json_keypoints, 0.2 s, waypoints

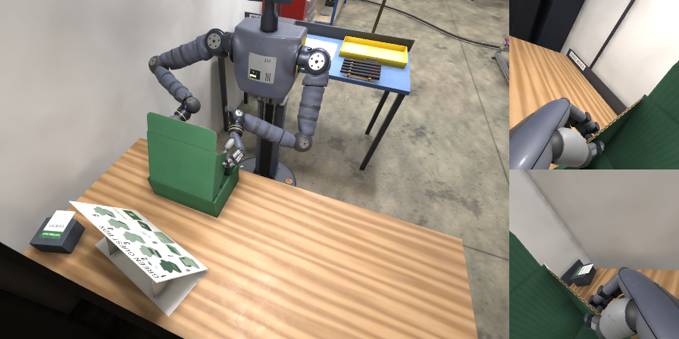R 524 -289 224, 88 32 -35, 34 -94 1, 1, tips 14 38 124, 20 55 127, 4 53 127, -13 48 122, -28 49 109. L 527 -3 223, 88 -32 -35, -35 -94 -1, 0, tips 15 -42 124, 22 -58 127, 4 -56 126, -12 -52 122, -27 -50 109. Base. Camera 1107 331 962, -61 -21 -76, -36 93 2
{"right": {"points": [418.4, -326.9, 265.7, 520.5, -279.0, 223.6, 527.8, -298.8, 223.9], "thumb": [14.3, 37.8, 123.7], "index": [20.5, 55.0, 126.9], "middle": [3.9, 52.8, 126.6], "ring": [-13.3, 47.6, 122.1], "little": [-28.0, 49.2, 109.1]}, "left": {"points": [421.5, 35.5, 265.0, 523.5, -12.9, 223.1, 530.6, 6.1, 223.2], "thumb": [15.3, -41.6, 124.1], "index": [22.1, -57.9, 126.7], "middle": [4.3, -55.9, 126.4], "ring": [-12.4, -51.8, 121.9], "little": [-27.1, -50.2, 109.3]}, "base": [0.0, 0.0, 0.000]}

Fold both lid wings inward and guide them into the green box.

{"right": {"points": [413.4, -324.9, 254.3, 514.2, -274.6, 211.5, 521.5, -293.3, 211.5], "thumb": [16.3, 51.9, 118.7], "index": [20.0, 38.9, 120.8], "middle": [4.4, 45.2, 123.0], "ring": [-12.4, 44.5, 120.7], "little": [-28.0, 49.1, 109.1]}, "left": {"points": [416.9, 34.3, 254.6, 517.4, -16.5, 211.9, 524.8, 2.1, 211.9], "thumb": [16.3, -57.4, 118.2], "index": [20.4, -44.0, 121.7], "middle": [4.6, -48.2, 122.9], "ring": [-12.0, -49.8, 120.5], "little": [-27.1, -50.0, 109.2]}}
